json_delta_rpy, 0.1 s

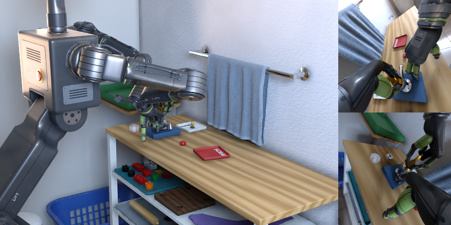R 389 7 34, 6 4 -100, 86 50 7, 92, tips 15 -7 124, 24 101 125, 6 101 125, -10 40 66, -21 39 60. L 483 60 103, 1 1 -100, -34 94 1, 19, tips 16 -29 124, 24 -62 125, 6 -64 125, -10 -41 57, -21 -41 52. Base. Camera -691 -1605 681, 57 78 -28, 81 -59 0

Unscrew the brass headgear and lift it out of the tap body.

{"right": {"position": {"x": 0.2, "y": -0.3, "z": -0.1}, "grip": 0.94}, "left": {"position": {"x": 0.1, "y": -0.4, "z": 0.0}, "rotation": {"roll": -0.4, "pitch": 0.1, "yaw": 6.1}, "grip": 0.04}}
